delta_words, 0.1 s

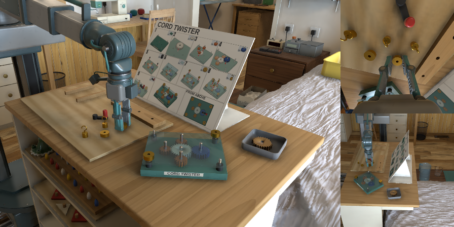R -133 403 745, 0 100 0, 44 0 90, 25. Base. Camera 430, 1 44 90, 100 -2 0

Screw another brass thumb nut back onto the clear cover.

R right 0 tipaway 0 close 24 B500500500
